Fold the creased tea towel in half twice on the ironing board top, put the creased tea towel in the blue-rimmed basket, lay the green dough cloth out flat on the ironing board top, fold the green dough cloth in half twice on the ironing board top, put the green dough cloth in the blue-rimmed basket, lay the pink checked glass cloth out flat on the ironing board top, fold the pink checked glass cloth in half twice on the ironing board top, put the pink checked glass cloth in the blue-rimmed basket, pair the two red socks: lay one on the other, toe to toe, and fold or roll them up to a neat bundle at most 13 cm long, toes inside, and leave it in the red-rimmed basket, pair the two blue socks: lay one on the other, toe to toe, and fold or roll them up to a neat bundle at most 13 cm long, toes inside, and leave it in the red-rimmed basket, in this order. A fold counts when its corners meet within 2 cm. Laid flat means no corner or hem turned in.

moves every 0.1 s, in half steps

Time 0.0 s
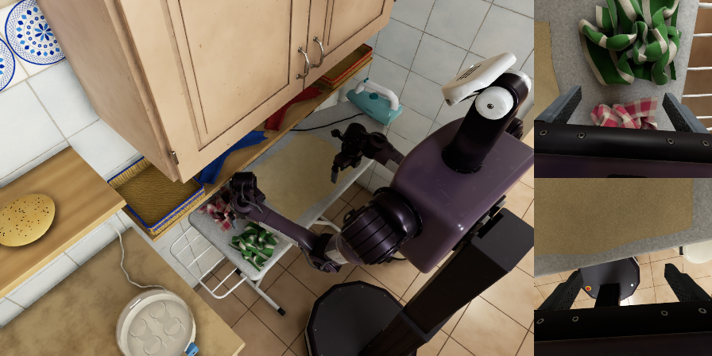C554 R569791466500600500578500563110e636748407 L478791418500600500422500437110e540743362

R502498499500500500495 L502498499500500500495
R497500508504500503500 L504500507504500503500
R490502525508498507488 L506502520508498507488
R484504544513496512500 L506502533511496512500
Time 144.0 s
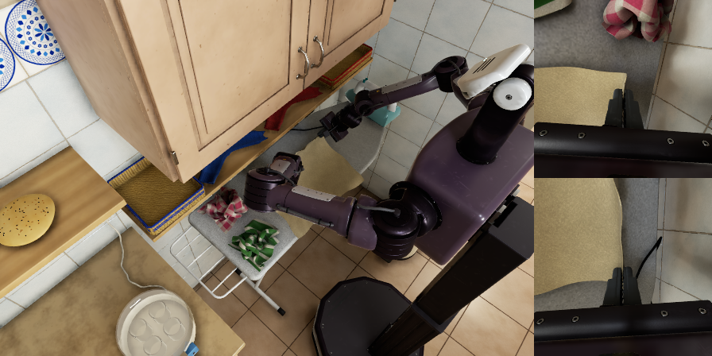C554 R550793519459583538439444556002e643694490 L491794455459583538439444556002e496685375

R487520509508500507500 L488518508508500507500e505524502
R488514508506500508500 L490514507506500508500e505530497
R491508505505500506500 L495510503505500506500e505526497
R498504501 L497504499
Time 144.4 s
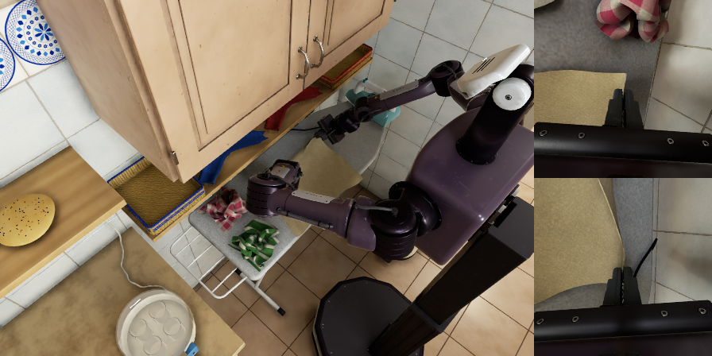C554 R547797521455579541442439553002e641697489 L489797457455579541442439554002e496690375

hold
hold
L501498497
hold
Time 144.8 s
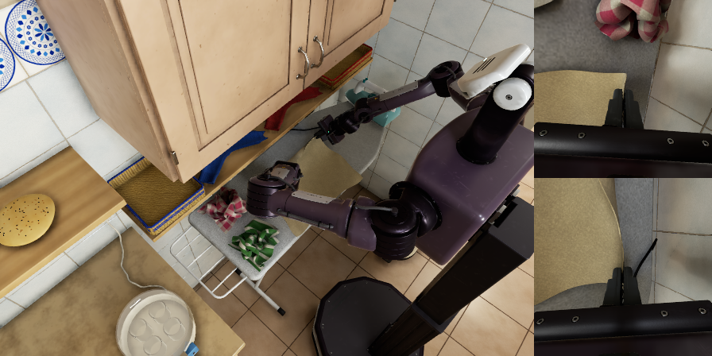C554 R547798521455579542442439553002e641697489 L489798457455579542442438553002e496690374

hold
hold
hold
hold
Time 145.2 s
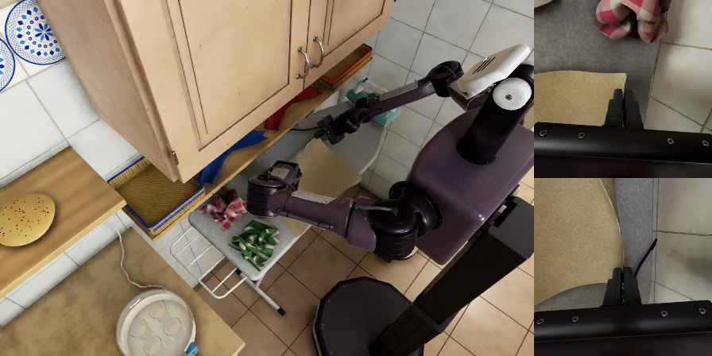C554 R547798521455579542442439553002e641697489 L489798457455579542442438553002e496690374

hold
hold
R506490495499500498500 L505492493499500498500
R512482487495500496500 L510484488495500496500
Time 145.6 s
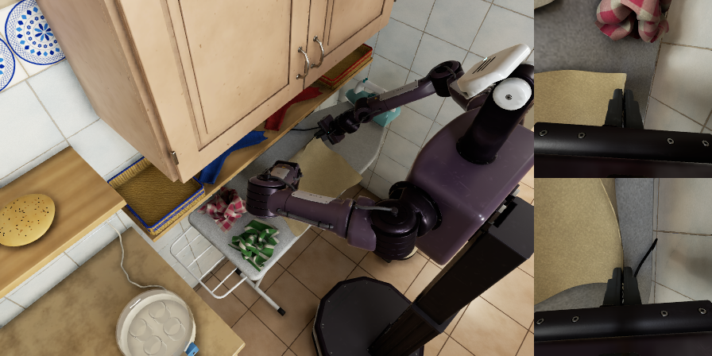C554 R547797521455579541441439553002e641696489 L490797456455579542442439554002e496689374

R516476483495500494500 L514476484495500494500
R520472478494500492500e504478507 L520470481494500492500
R526464476490500489500 L524464477490500489500
R528460472489500488500 L526460476487498488500
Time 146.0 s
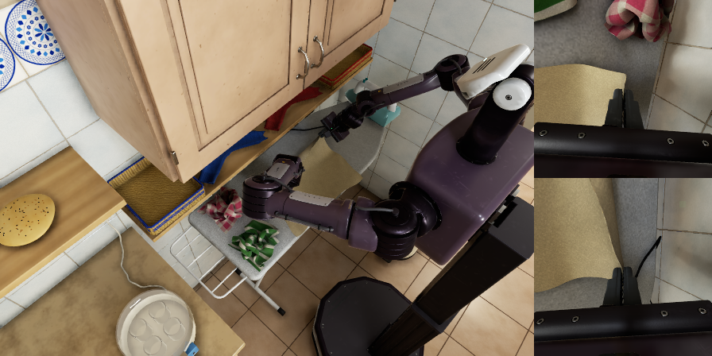C554 R552791517460584537438446557002e645691491 L494791453461584537438446557002e494686371

R530460471489500488500 L527460473487498488500
R530460471489500488500 L528460472489500488500e495476494
R530458471486502487500 L528460472489500488500e496474497
R530458471486502487500 L528460472487500488500
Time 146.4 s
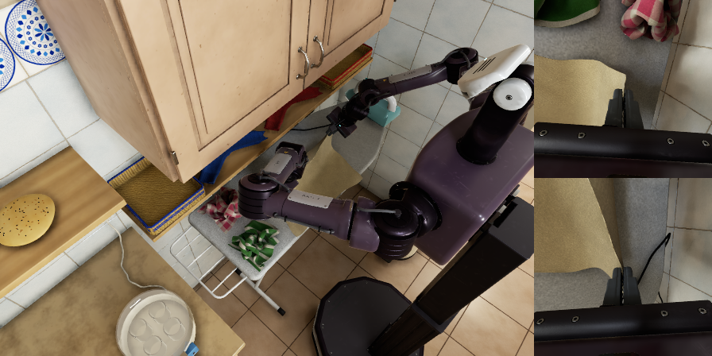C554 R558782511468590529434457561002e649686492 L500782447469590529433457561002e492680368

R532460470489500488500 L528460472489500488500
R531460468489498488500 L528460472492500488500
R529458469489500492500 L529460469492500488500
R529458469488500495500 L528458472495502489500
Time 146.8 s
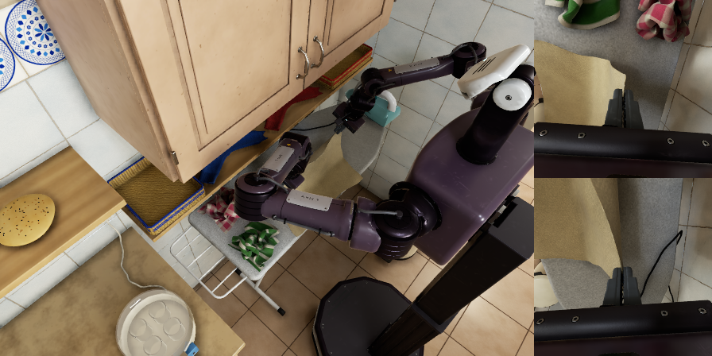C554 R565773505475595521431467564002e653682492 L506773441477595523430468564002e491676365

R530458471491498496500 L528458472497502490500
R528458472491498496500 L529458474497500490500
R528458472491500496500 L530460471497500490500
R530458471491500496500 L530458471497502490500e496476484
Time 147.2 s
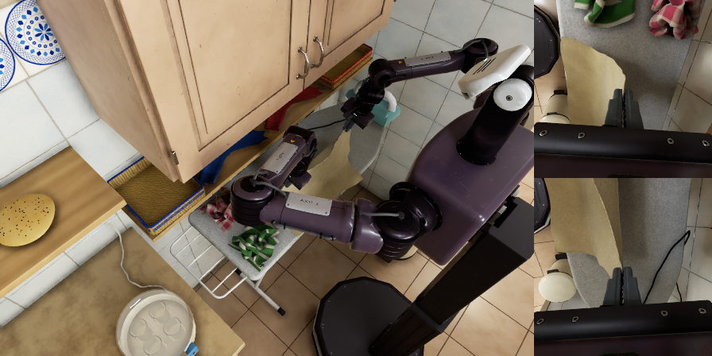C554 R571764499478596515429474566002e658678492 L512764435484596521429474565002e489672360

R530460471489498497500 L530458471497502490500
R530460471489498497500e514476497 L530460471495500491500
R530460471491498496500e514480497 L531462468495500491500
R529460469491498496500 L531460468497502490500
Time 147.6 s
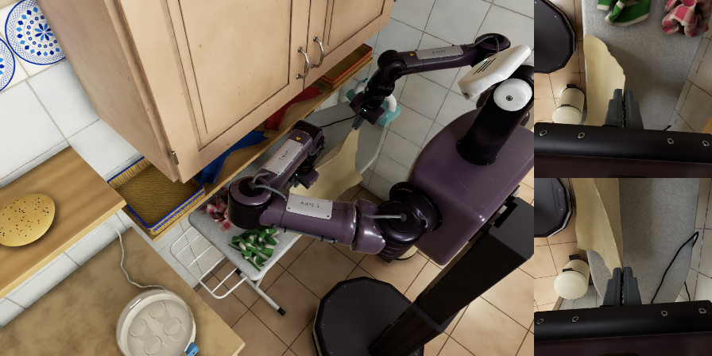C554 R578755493480598507428480566002e664674491 L519755429491598519427481566002e488667356

R531462468491500496500 L531462468497502490500e499474480
R533460468491500496500e517480498 L533462468497502490500e503464483
R536458466492498497500e522470491 L536460466498500492500
R540458464493498499500e532466488 L539458462501500493500e503470476
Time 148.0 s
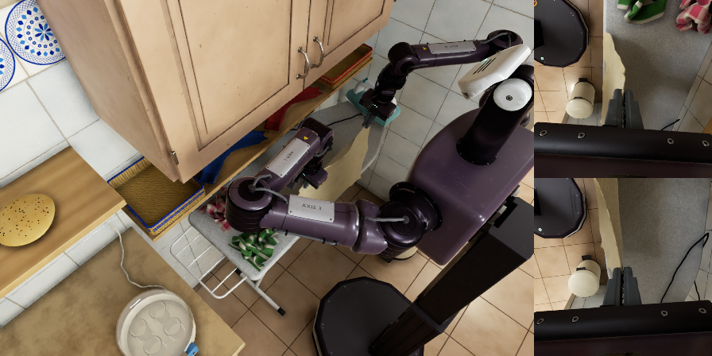C554 R585746486482598501427486567002e670669489 L526746422498598518427486567002e488661351

R541460461491500500500e535470485 L539458462501500493500e504466473
R539460462491500500500e534482483 L539460462500502491500e505474475
R531468468493500499500 L532470470500502491500
R521482476493500499500 L522484477501500493500
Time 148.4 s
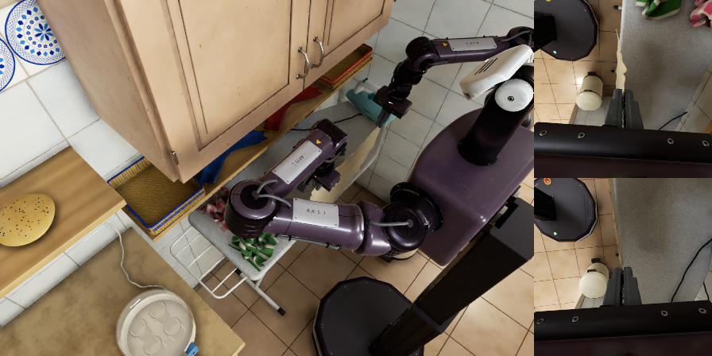C554 R594738479482598496427490568002e679665485 L535738415503598519427490567002e489655344

R511500486 L513500486
R507518492 L507516492
R506536495 L505536493
R504548495 L506550495
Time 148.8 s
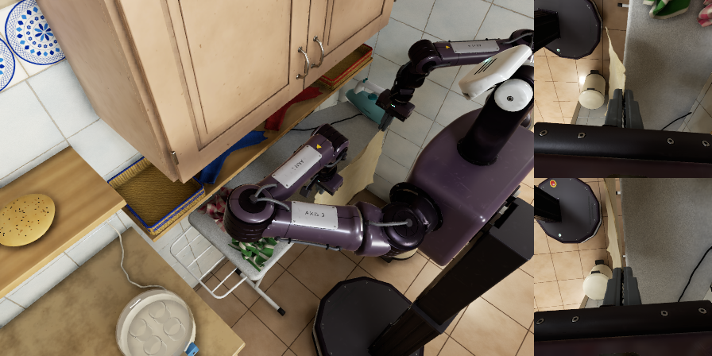C554 R595741477482598493427491568002e681667484 L537741413505598519427491567002e488658344

R504554494 L506556495
R504554494 L504554494
R503548496 L500548496
R501538497 L500538496
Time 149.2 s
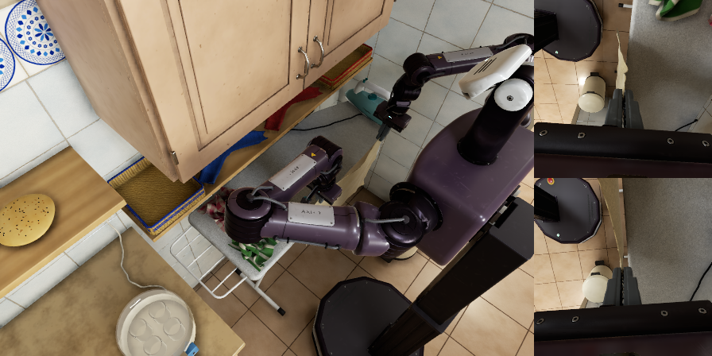C554 R596753476482598493427491568002e680670484 L537754412505598519427491567002e487664346

R503520496 L501520497
L501504497
R501498497
R501498497
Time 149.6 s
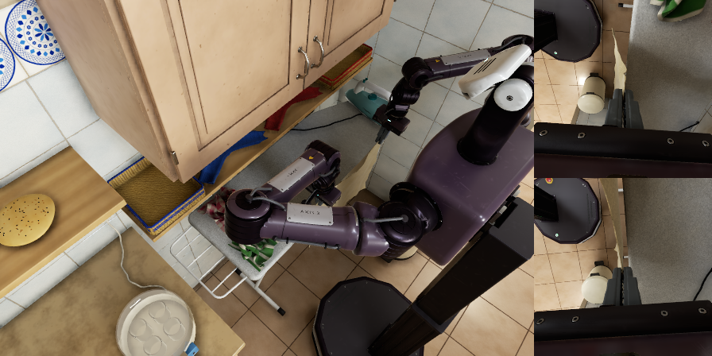C554 R596756476482598494427491568002e680671484 L537756412505598519427491567002e487666347

hold
L499500498
R496504502 L496504502
R492510506 L494510505
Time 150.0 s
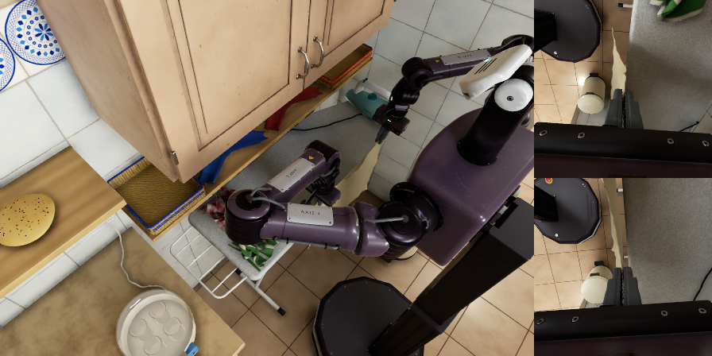C554 R596757476482598494427491568002e680671485 L537757413505598519427491567002e487666347

R488514508 L488516508498500501500
R484518513502500499500e471492513 L484518513
R481522516503500496500e462494517 L481520516498500501500
R478522518 L480524517498500501500
